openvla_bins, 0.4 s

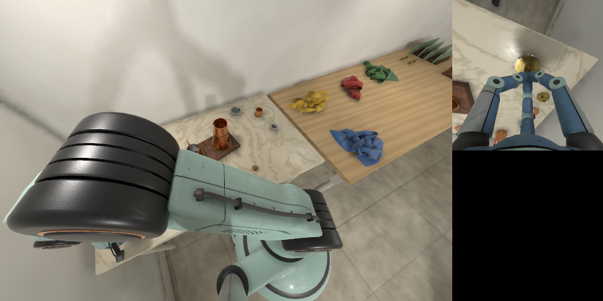R -358 301 551, 0 52 86, -96 23 -14, 2, tips 0 -9 146, 7 4 146, -8 5 146. Base. Camera 701, 0 -51 -86

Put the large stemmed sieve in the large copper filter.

168 67 127 128 128 128 0 128 128 128 128 128 128 128 128 128 128 128 128
